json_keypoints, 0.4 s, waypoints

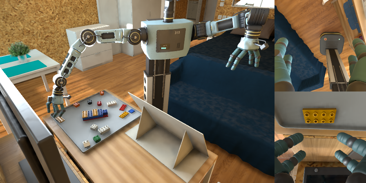R 221 -785 61, 24 -33 -92, 82 58 1, 53, tips 19 -35 117, 19 35 118, -19 35 118, -19 -35 118. L 509 214 393, 0 0 -100, 0 -100 0, 112, tips 19 66 131, 19 -66 131, -19 -66 131, -19 66 131. Base. Camera 1164 -471 733, -83 19 -52, 23 97 -2
{"right": {"points": [192.6, -745.9, 170.5, 191.0, -806.2, 60.4, 250.9, -764.0, 60.9], "thumb": [18.5, -34.6, 117.3], "index": [18.6, 34.9, 118.0], "middle": [-18.6, 35.0, 117.6], "ring": [-18.6, -35.2, 117.9]}, "left": {"points": [508.8, 213.8, 513.0, 508.5, 148.0, 392.9, 508.5, 279.7, 393.0], "thumb": [18.6, 66.1, 131.0], "index": [18.6, -66.1, 131.0], "middle": [-18.6, -66.1, 131.0], "ring": [-18.6, 66.1, 131.0]}, "base": [0.0, 0.0, 0.000]}

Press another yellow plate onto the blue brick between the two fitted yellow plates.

{"right": {"points": [192.5, -745.3, 163.9, 190.7, -806.2, 54.2, 250.6, -764.1, 54.3], "thumb": [18.5, -35.2, 117.3], "index": [18.6, 35.2, 118.0], "middle": [-18.6, 35.3, 117.6], "ring": [-18.6, -35.3, 117.9]}, "left": {"points": [508.5, 214.2, 512.9, 508.4, 148.4, 392.9, 508.3, 280.1, 392.9]}}
